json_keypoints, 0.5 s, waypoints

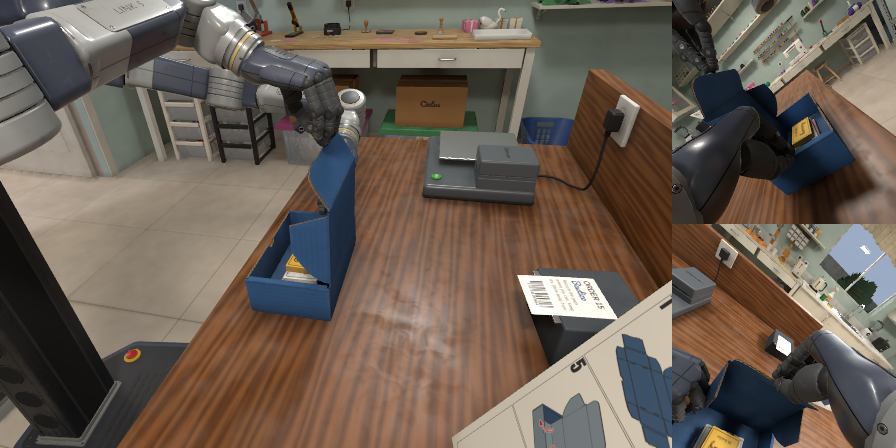R 583 -8 255, 29 -4 -96, 95 -13 29, 0, tips 14 41 124, 22 49 125, 4 50 125, -13 51 122, -28 53 110. L 566 83 77, -6 -49 -87, 13 86 -49, 0, tips 14 -40 124, 21 -49 125, 4 -51 124, -13 -51 122, -26 -52 107. Base. Camera 649 -550 448, -9 84 -54, 100 7 -4
{"right": {"points": [547.9, -3.5, 369.4, 573.6, -6.5, 251.7, 592.5, -9.0, 257.6], "thumb": [13.6, 40.6, 124.2], "index": [21.9, 49.3, 125.3], "middle": [3.7, 50.3, 125.3], "ring": [-12.7, 50.8, 121.6], "little": [-27.5, 52.7, 109.5]}, "left": {"points": [573.1, 140.8, 181.9, 567.3, 91.2, 72.3, 564.7, 73.9, 82.1], "thumb": [13.7, -40.2, 124.2], "index": [20.7, -48.7, 125.0], "middle": [4.5, -51.1, 123.9], "ring": [-12.7, -50.9, 121.6], "little": [-25.7, -52.2, 107.1]}, "base": [0.0, 0.0, 0.000]}

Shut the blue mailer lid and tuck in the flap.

{"right": {"points": [531.4, -1.8, 334.9, 571.8, -6.6, 221.5, 589.8, -9.2, 229.8], "thumb": [14.6, 48.8, 121.1], "index": [21.9, 46.3, 124.3], "middle": [4.7, 48.3, 124.3], "ring": [-12.7, 46.8, 121.6], "little": [-27.5, 48.7, 109.5]}, "left": {"points": [573.8, 139.2, 170.1, 567.0, 91.7, 59.6, 564.5, 74.0, 69.2], "thumb": [14.9, -44.3, 122.7], "index": [20.3, -48.3, 124.9], "middle": [3.7, -49.0, 124.2], "ring": [-12.7, -51.2, 121.7], "little": [-25.0, -52.7, 107.4]}, "base": [0.1, 0.0, 0.000]}
